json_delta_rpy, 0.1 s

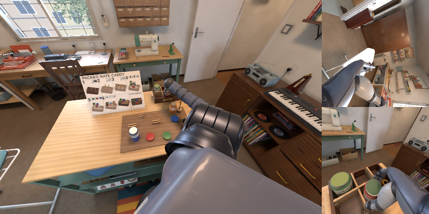R 444 -698 94, 42 -6 -91, -16 -99 -1, 71, tips 15 3 125, 24 89 126, 6 89 126, -10 41 60, -22 41 54. L 555 337 573, 96 -23 17, -28 -86 42, 96, tips 15 12 123, 21 -106 124, 4 -106 125, -13 -107 122, -28 -104 102. Base. Head -57 47. Camera 94 -66 675, 37 -56 -74, -83 -55 0

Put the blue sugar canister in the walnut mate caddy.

{"right": {"position": {"x": 0.0, "y": 0.0, "z": 0.5}, "grip": 0.75}}
